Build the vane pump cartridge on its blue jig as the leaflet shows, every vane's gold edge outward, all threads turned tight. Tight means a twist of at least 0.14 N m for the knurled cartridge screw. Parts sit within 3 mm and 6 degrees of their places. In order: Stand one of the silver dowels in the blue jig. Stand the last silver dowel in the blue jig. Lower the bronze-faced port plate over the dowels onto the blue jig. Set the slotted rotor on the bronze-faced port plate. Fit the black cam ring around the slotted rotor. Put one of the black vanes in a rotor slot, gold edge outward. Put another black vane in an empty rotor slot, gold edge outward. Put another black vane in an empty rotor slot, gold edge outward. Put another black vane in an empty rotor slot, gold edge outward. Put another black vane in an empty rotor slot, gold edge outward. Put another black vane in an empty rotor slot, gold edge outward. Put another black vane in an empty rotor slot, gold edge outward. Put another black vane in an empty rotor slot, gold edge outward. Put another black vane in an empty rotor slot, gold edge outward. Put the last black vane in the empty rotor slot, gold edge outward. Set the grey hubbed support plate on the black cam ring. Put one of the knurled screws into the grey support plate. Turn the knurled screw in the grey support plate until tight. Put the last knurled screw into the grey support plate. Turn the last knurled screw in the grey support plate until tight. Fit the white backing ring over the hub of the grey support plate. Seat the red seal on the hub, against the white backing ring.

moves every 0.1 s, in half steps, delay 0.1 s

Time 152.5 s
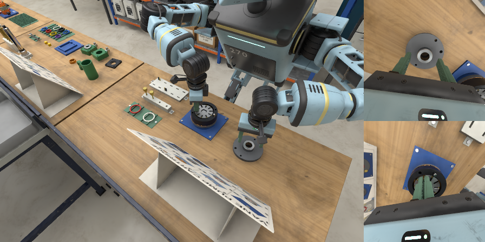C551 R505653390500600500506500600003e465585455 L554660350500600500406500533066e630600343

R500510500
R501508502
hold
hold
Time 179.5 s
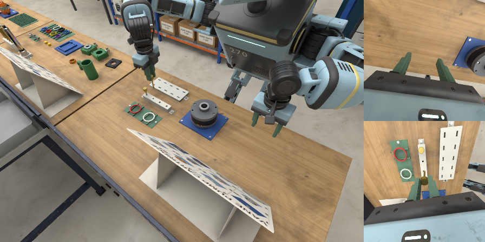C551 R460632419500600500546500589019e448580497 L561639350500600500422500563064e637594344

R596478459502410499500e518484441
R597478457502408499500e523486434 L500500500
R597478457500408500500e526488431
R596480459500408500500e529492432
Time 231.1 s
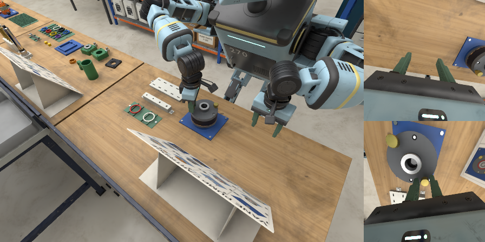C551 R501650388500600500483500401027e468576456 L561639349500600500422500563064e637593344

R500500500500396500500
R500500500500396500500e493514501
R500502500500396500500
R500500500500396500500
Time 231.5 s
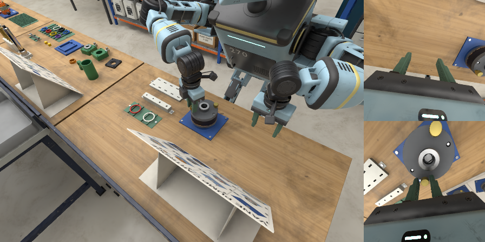C551 R501650388500600500557500418027e466580456 L561639349500600500422500563064e637594344

R500500500500396500500
R500500500500396500500
R503502500500396500500
R500500500500396500500e496510501
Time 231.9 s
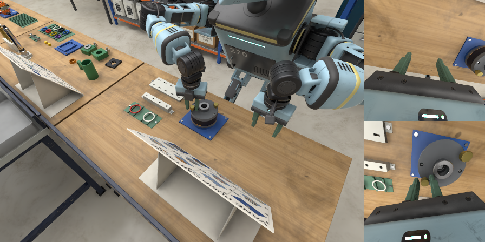C551 R501650389500600500596500472027e464585456 L561639349500600500422500563064e637594344

R500500500501396502500
R500500500501396502500
R500500500502396499500
R500500500502396499500
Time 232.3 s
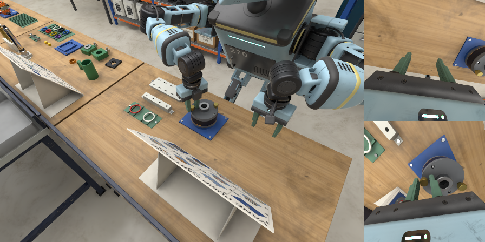C551 R501650389499600500588501548027e463587456 L561639349500600500422500563064e637594344

R500500500500396500500e497510500
R500502500500396500500
R500500500500398500500
R500500500500396500500
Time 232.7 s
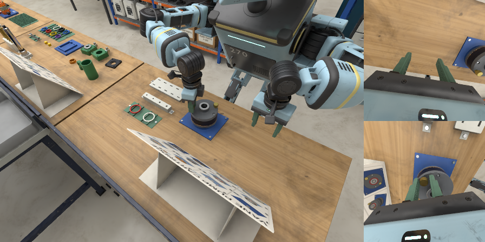C551 R501650389500600500528500596027e462591456 L561639349500600500422500563064e637593344

R500500500500396500500e500506497
R500502500501396502500
R500500500501396502500
R500500500502396499500
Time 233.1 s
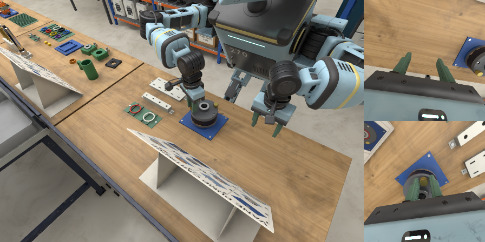C551 R501650389499600499445500583027e462593456 L561639349500600500422500563064e637593344

R500500500502396499500
R500500500500396500500e500506500
R502500499500398500500
R500500500501410502500
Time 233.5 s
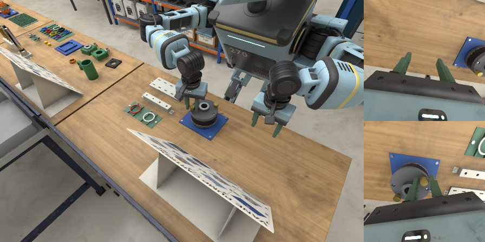C551 R501650388500600499402500521027e461595455 L561639349500600500422500563064e637594344

R500500500501434502474
R500500500500488500500
R500500500499544498500
R500500500500580500500e500490500
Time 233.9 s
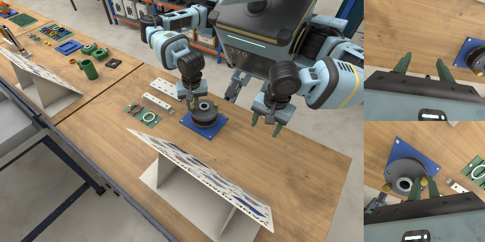C551 R501650388500600500400500492019e461596455 L561639349500600500422500563064e637594344

R500500500500598500500
R500500500500606500500
R500500500500606500500e501490502
R500500500498608501500
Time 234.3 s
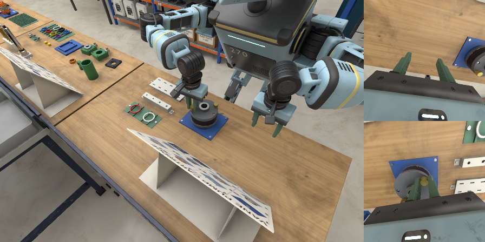C551 R501650388500600500420500560019e462595455 L561639349500600500422500563064e637593344

R500500500498606501500
R498500501498606501500e503486500
R498500501500606500500
R498500501499606498500
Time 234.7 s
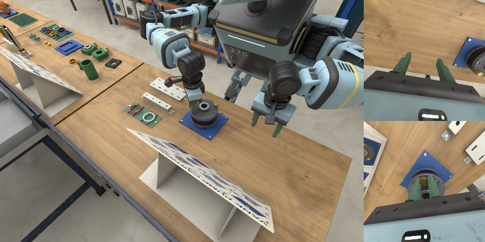C551 R501650388500600500488500599018e462592455 L561639349500600500422500563064e637593344

R498500501498606501500e503482503
R498500501498608501500
R500500503500606500500
R500500503500606500500
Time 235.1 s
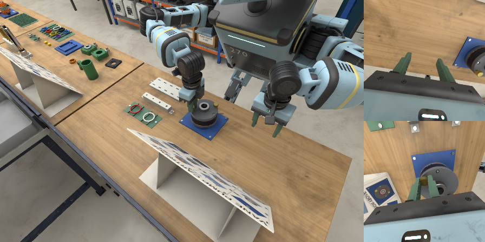C551 R501650388500600500562500578018e463589455 L561639349500600500422500563064e637593344

R500500503500606500500
R500500503500606500500e506482500
R500500503500608500500
R501500504500606500500
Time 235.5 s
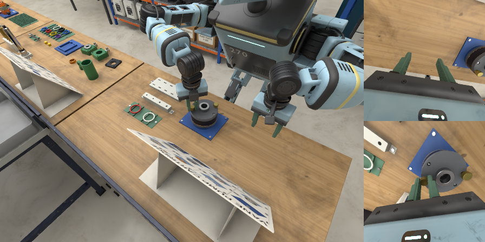C551 R501650388500600500599500510018e464587456 L561639349500600500422500563064e637593344

R501500504500606500500
R501500504500606500500e507478502
R501500504500606500500
R503500503500606500500
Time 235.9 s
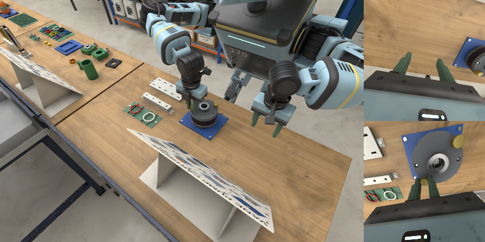C551 R501650388500600500577500436018e465583456 L561639349500600500422500563064e637593344

R503500503500606500500
R503500503500606500500e510476502
R503502503500606500500
R503502503500606500500
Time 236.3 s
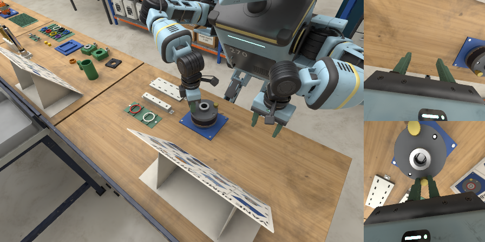C551 R501650388500600500508500400018e466579456 L561639349500600500422500563064e637593344

R503502503500604500500
R504500502500590500500
R503500500500570500500
R503500500500542500500
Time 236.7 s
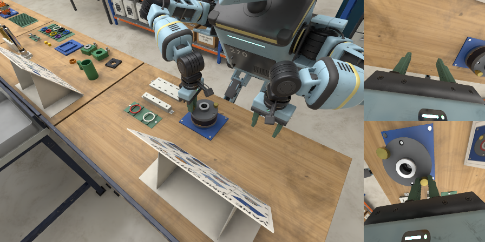C551 R501650388500600500441500419018e469575456 L561639349500600500422500563064e637594344

hold
hold
hold
R503500500500470500510e500500500
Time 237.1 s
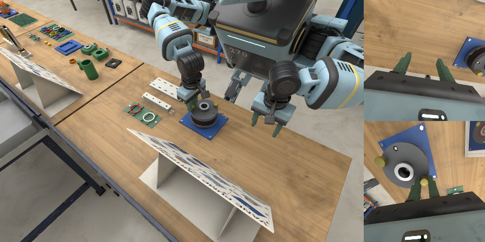C551 R501650388500600500431500427018e469574456 L561639349500600500422500563064e637593344

R503500500500440500509
R500502500500416500500
R498502501500402500500
R500500500500396500500
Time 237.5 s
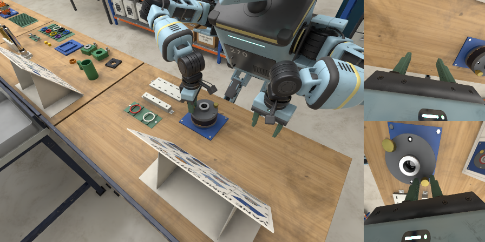C551 R501650388500600500473500404027e468576456 L561639349500600500422500563064e637593344

R500500500500394500500
R500500500500392500500e493514501
R500500500500394500500
R500498500500394500500
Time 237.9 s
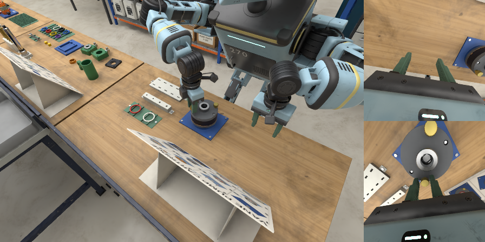C551 R501650388500600500550500413027e466580456 L561639349500600500422500563064e637594344

R500500500501394502500
R500500500500394500500
R500502500500392500500
R500502500500394500500
